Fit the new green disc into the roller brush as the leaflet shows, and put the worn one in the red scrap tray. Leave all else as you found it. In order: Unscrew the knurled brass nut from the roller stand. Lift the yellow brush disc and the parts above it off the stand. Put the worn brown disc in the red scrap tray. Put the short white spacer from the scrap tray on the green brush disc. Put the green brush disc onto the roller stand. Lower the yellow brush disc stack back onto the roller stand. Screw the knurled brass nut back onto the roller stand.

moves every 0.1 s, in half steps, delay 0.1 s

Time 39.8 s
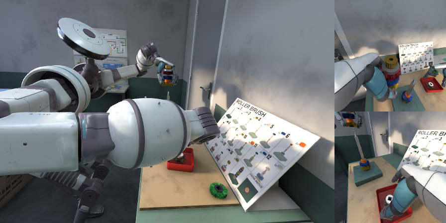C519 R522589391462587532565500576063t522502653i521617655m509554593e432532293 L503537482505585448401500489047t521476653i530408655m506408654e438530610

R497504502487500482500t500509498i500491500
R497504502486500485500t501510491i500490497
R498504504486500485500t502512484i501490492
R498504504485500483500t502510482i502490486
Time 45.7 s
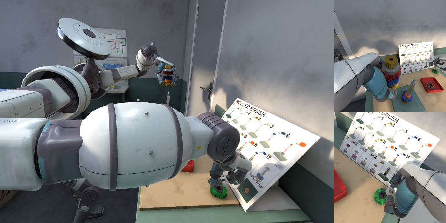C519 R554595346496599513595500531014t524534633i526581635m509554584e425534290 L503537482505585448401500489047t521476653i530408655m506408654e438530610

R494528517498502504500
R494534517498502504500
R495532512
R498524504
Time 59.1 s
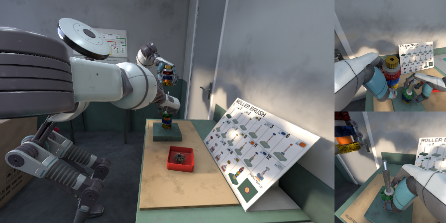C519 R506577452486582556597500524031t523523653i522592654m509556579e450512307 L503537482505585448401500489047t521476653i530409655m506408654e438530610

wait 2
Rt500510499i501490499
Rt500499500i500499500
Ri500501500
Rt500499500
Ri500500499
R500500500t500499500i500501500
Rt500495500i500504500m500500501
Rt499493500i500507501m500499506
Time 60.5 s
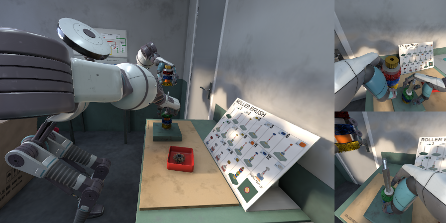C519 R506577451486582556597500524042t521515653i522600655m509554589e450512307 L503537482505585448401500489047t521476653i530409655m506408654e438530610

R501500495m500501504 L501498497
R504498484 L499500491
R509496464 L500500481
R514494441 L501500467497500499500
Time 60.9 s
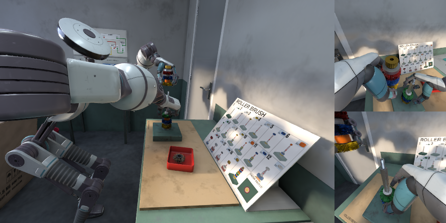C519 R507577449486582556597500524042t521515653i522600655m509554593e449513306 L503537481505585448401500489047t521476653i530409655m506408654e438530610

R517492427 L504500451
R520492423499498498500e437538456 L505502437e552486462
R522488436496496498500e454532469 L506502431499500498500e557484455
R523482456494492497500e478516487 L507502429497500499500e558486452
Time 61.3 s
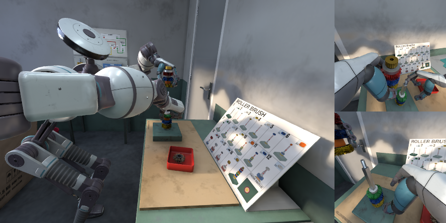C519 R510575435487582555597499524042t521515653i522600655m509554593e438519298 L504537470506584446401500489047t521476653i530409655m506408654e446529604

R525474483490486494500e503486505 L506504436e551488453
R528468509485480490500e527462521 L506504448497500499500e543492458
R529460525481476488500e540448532 L503502461e531496470
R529454534480472486500e547444540 L502504476e519498482
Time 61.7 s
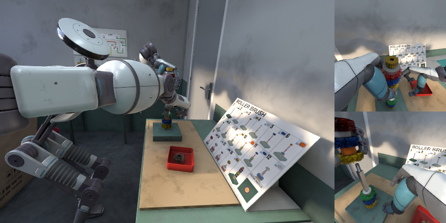C519 R516570432485587547593497536042t521515653i522600655m509554593e437517298 L505538457506583445401500490047t521476653i530409655m506408654e457526594

R529452534479472484500e550450545 L500510488
R531454533479472484500e548452546 L500518496
R531456533480472486500 L499526498
R532454535480470486500 L498530501
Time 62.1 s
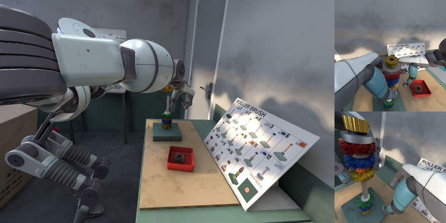C519 R523559439487595528582495557042t521515653i522600655m509554593e449504310 L506542454506583445401500490047t521476653i530409655m506408654e460528592

R532454535479470484500 L500530500
R531456533479472484500 L501528502
R530456531480472486500 L500530500
R530456531480472486500 L498530501t505462489i499524494m501513497
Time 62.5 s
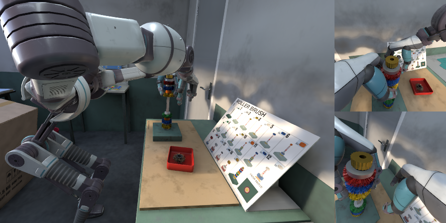C519 R530550445493599511568496574042t521515653i522600655m509554593e458495320 L506549454506583445401500490047t522476653i530409655m506408654e460532592

R526462529483476487500 L500532500
R519470524487482489500 L501536502e497520506
R510482513491488493500 L500538500e496520509
R505492504 L500544500e496524509
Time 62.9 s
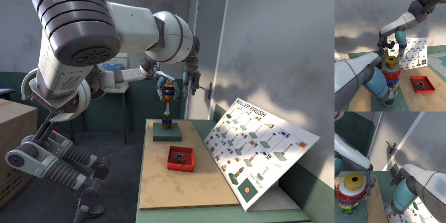C519 R534544449500600501557500582042t521515653i522600655m509554593e463491327 L506555455506583445401500490047t522476653i529409655m506408654e460535593

L500546500t504463489i499523494m501512496e499530505
L500544500e499530503
L500540500e499526503
L500534500e498518504
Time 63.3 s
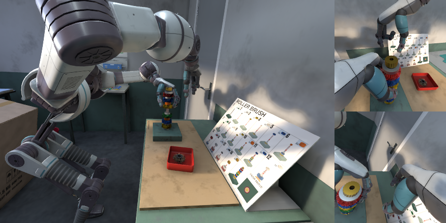C519 R535543449500600500556500583042t521515653i522600655m509554593e463491329 L506566454506583445401500490047t522476653i529409655m506408654e460542594

L500528500e498514504
L500520500e498510504
L500512500
L500504500
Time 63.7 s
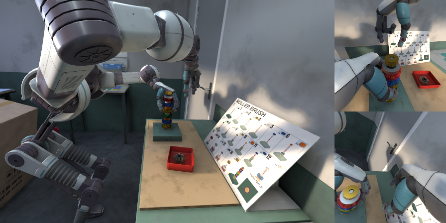C519 R535544449500600500556500583042t521515653i522600655m509554593e463490329 L506571455506583445401500490047t523476653i529409655m506409654e460544594

hold
Lt503462489i500524494
hold
Ri500501500m500500501
Rt500494501i501509501m499501514
Rt500483501i504518501m498516540
Rt500475499i507525499m497553557
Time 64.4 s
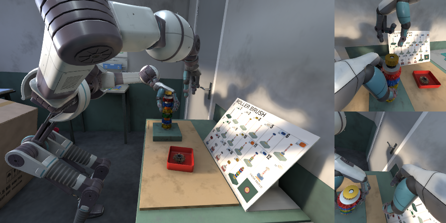C519 R535543449500600500556500583047t521512654i522606655m508554601e463490329 L506571455506583445401500490047t523476653i529409655m506408654e460544594

Rt500478498i507518499m498570546
Rt500486497i505512498m499553521
Rm500529502
Rm500512499
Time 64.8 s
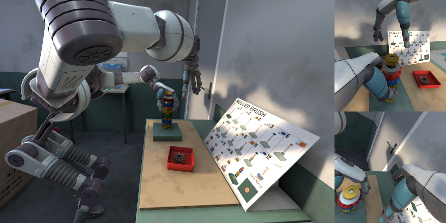C519 R535543449500600500556500583117t521487652i530629654m506621655e463490329 L506571455506583445401500490047t523476653i529409655m506408654e460544594

hold
hold
hold
Lt502462489
hold
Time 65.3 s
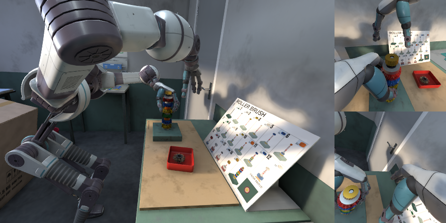C519 R535543449500600500556500583119t521486651i530630653m505630654e463490329 L506571455506583445401500490047t523476653i529409655m506408654e460544594

R498500501t500509502i500497501m500496500 L500502500t501480496i500512498m500506499
R497500502t500513502i500493501m500493500 Lt501500500i500501500m500501500
R494500506t500515501i500490501m500490500 Lt500501500i500499500m500499500
R492500510t500513500i500490500m500489500
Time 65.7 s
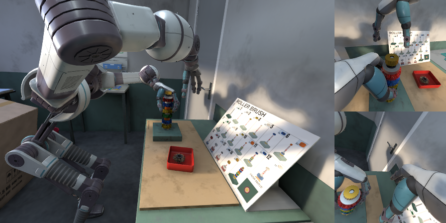C519 R534543449500600500556500583109t521495653i530624655m505625654e463490329 L506571455506583445401500490050t523478653i530408655m506408654e460544594

R485500514t500510500i500490500m500489500 Lt500500499i500499500m500499500
R480500517t500504500i500490500m500489500 Lt500500499m500499500
R475500521t500503500i500495500m500495500 L500500504t500504500i500495500m500495500
R473500525i500496500m500496500 L498500513t499508500i500491499m500490500
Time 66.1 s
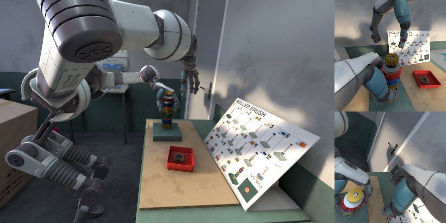C519 R531543452500600500556500583086t521506653i530613655m506613654e463489329 L506571455506583445401500490052t523479653i530406655m506406654e460544594

R472500528t500504500i500499500m501500500 L497500527t499511500i500489499m500488500
R473500525t500510500i500496500m500498500 L495500547t499508500i500493500m500492500
R477500520t500501500i500498500e502494508 L493500567t500503500m500497500e433500556
R482500517t500498500i500499500e503498505 L493500583m500501500e416498566
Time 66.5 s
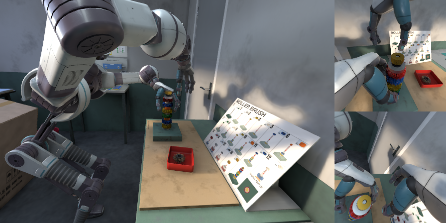C519 R525544458500600500556500583076t521512653i530608655m506609654e463486332 L505571462506583445401500490074t521489653i530395654m506394654e451545602

R487500513t500495500 L494498585i500501500e410500565
R491500508 L494498576501500502500e421500551
R486500499 L496498556e441500535
R472500488 L498500536e461498521
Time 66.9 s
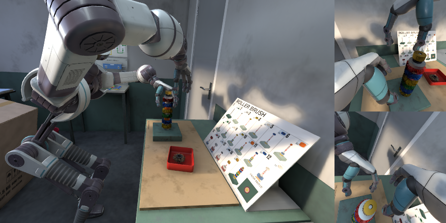C519 R522543460500600500556500583079t521509653i530608655m506609654e463485332 L503571478506583445401500489073t522489653i530396655m506395654e434545613

R462500483 L499500517
R460500487 L499500505
R456500500
R453500514
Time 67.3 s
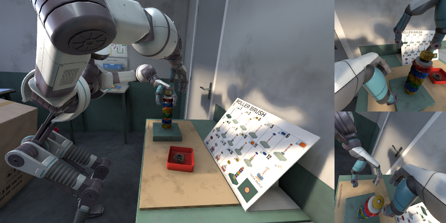C519 R515544457501600500556499583080t521508653i530608655m506609654e459485329 L503571481506584445401500490073t522489653i530396655m506395654e432545615

R457500530 L501500502
R470500548t504502500
R498498555t505505501
R525500550t504508501
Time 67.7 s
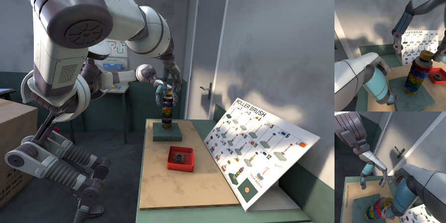C519 R507544464500600500556500583086t521501653i530608655m506608654e460480334 L503570481506584446401500490073t522489653i530396655m506395654e432545615

R548502530t501509501e530502531
R558502500t497509500e525518511
R548502472t495505500
R527500451t493501500
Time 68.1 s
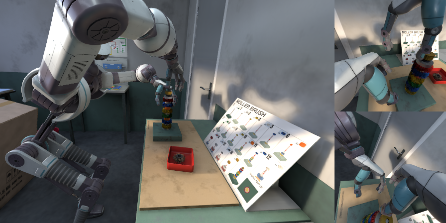C519 R516544469500600500556500583075t527513654i530608655m506608654e464481337 L503571482506584445401500489073t522489653i530396655m506395654e432545615

R499502447t494497500
R473502454t495492499
R453502475t499489499
R445500502t502489500
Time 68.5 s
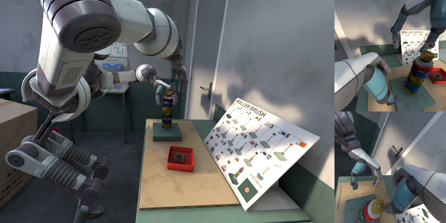C519 R516544460500600500556500583072t517516653i530608655m506608654e460484331 L503571482506584445401500489073t522489653i530396655m506395654e432545615

R456500531t506492500
R477500551t508497501
R506500554t507502501e527482546
R534500545t504505501e534494542
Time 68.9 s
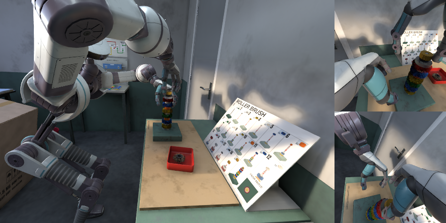C519 R507544465500600500556500583088t522500653i530608655m506608654e460480335 L503570482506584445401500489073t522489653i530396655m506395654e432545615

R551502519t500507500
R555502491t496507500
R542502466t493505500
R522504447t491500500
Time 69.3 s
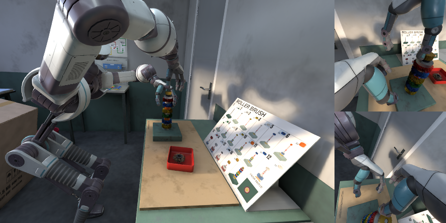C519 R515544469500600500557500582078t531510653i530608655m506608654e464480338 L503571482506584445401500489073t522489653i530396655m506395654e432545615

R505504450t490494500
R498504469t492488500
Rt496487499
Rt499494499
